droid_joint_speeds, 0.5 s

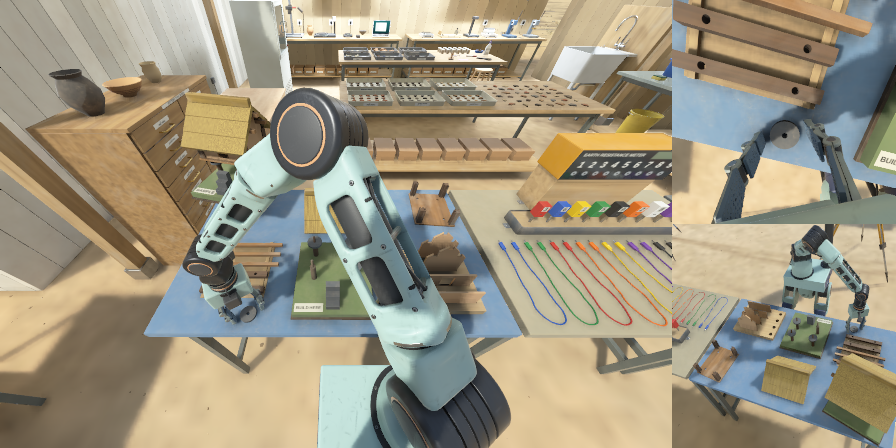R joints -29 45 38 110 -42 40 64, 265 399 -3, 0 0 -100, 50 -87 0, 68. Torso joints 340. Base. Head 0 47. Camera 0 135 653, 69 0 -73, 0 -100 0

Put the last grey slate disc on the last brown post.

[0.00, 0.00, 0.00, 0.00, 0.00, 0.00, 0.00, 0.69, 0.000, 0.000, 0.000, 0.000, 0.00, 0.00]
